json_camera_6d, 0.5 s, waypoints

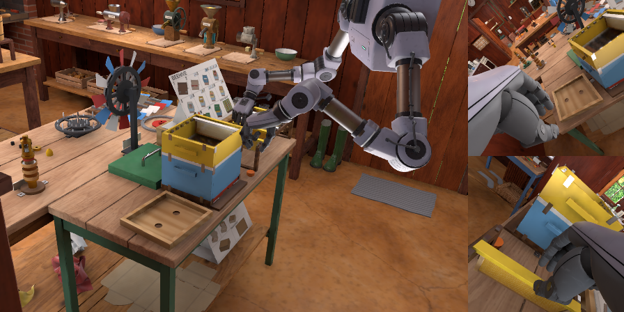R 41 -126 2004, -13 92 37, -45 28 -85, 22, tips 15 28 124, 22 65 125, 5 65 125, -11 41 66, -27 38 59. L 65 -31 1284, -16 86 49, 88 35 -32, 23, tips 15 -28 125, 22 -66 125, 5 -65 125, -11 -40 66, -27 -38 60. Base. Camera 962, 8 -89 -46
{"right": {"position": [0.041, -0.126, 2.004], "rotation": [0.884, 0.275, -0.378, -0.449, 0.275, -0.850], "gripper": 0.022, "thumb": [0.015, 0.028, 0.124], "index": [0.022, 0.065, 0.125], "middle": [0.005, 0.065, 0.125], "ring": [-0.011, 0.041, 0.066], "little": [-0.027, 0.038, 0.059]}, "left": {"position": [0.065, -0.031, 1.284], "rotation": [0.446, -0.380, 0.810, 0.880, 0.352, -0.319], "gripper": 0.023, "thumb": [0.015, -0.028, 0.125], "index": [0.022, -0.066, 0.125], "middle": [0.005, -0.065, 0.125], "ring": [-0.011, -0.040, 0.066], "little": [-0.027, -0.038, 0.060]}, "base": [0.000, 0.000, 0.000]}

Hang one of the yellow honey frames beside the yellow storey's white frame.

{"right": {"position": [0.039, -0.104, 2.015], "rotation": [0.884, 0.275, -0.378, -0.449, 0.276, -0.850], "gripper": 0.021, "thumb": [0.015, 0.029, 0.124], "index": [0.022, 0.064, 0.125], "middle": [0.005, 0.064, 0.125], "ring": [-0.012, 0.041, 0.065], "little": [-0.027, 0.038, 0.059]}, "left": {"position": [0.065, -0.031, 1.284], "rotation": [0.446, -0.380, 0.810, 0.880, 0.352, -0.319], "gripper": 0.023, "thumb": [0.015, -0.028, 0.125], "index": [0.023, -0.066, 0.126], "middle": [0.005, -0.065, 0.125], "ring": [-0.011, -0.040, 0.066], "little": [-0.027, -0.038, 0.060]}, "base": [0.000, 0.000, 0.000]}
